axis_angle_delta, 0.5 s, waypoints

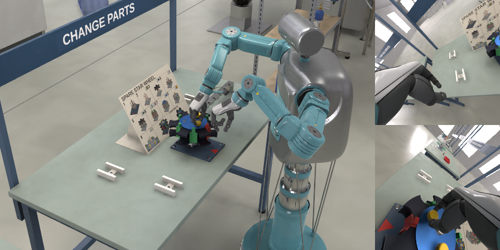R 483 -47 159, 0 0 -100, 74 67 0, 11, tips 14 28 124, 18 63 125, 6 45 63. L 403 300 347, 0 0 -100, -100 0 0, 6, tips 15 -32 124, 16 -62 125, 6 -44 74. Base. Camera 541 1841 1348, -1 -84 -54, -100 0 1

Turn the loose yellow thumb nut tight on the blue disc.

right position: -0.3 0.2 0.0; rotation: 0.00 0.00 -1.00 31.5; gripper: 0.0; thumb: 0.9 2.7 -1.0; index: 0.2 -2.8 -1.3; middle: 0.0 0.0 0.0
left position: -0.1 0.0 0.0; gripper: 0.6; thumb: 0.0 0.0 0.0; index: 0.0 0.0 0.0; middle: 0.0 0.0 -0.1
